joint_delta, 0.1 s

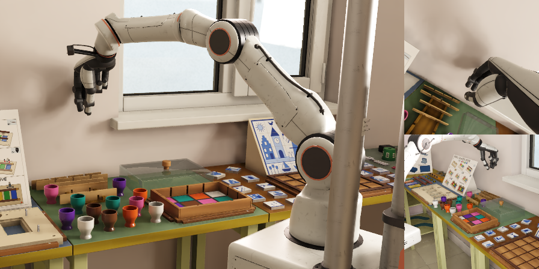R joints -2 44 52 -35 51 18, 911 -15 1037, 11 -5 -99, 94 -33 13, 12, tips 21 50 177, 33 83 178, 9 83 178, -14 57 94, -30 56 85. Torso joints 470. Base. Camera -564 1143 1382, 64 -74 -22, -75 -66 4

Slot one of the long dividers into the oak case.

R492521467491509507501t500500500i500500500m500500500r500500500l500500501 B500500500
